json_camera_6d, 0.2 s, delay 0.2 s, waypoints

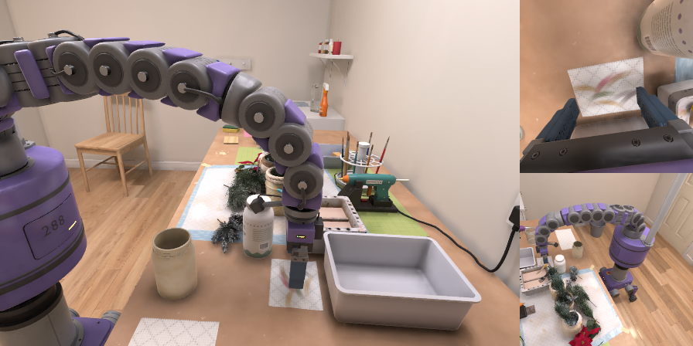R 76 196 599, -3 91 41, 7 -40 91, 94. Base. Camera 473, 2 -91 -41
{"arm": {"position": [0.076, 0.196, 0.599], "rotation": [-0.997, -0.056, 0.051, 0.069, -0.404, 0.912], "gripper": 0.094}, "base": [0.000, 0.000, 0.000]}

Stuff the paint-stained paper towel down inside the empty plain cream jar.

{"arm": {"position": [0.075, 0.198, 0.603], "rotation": [-0.998, -0.049, 0.048, 0.064, -0.405, 0.912], "gripper": 0.094}, "base": [0.000, 0.000, 0.000]}
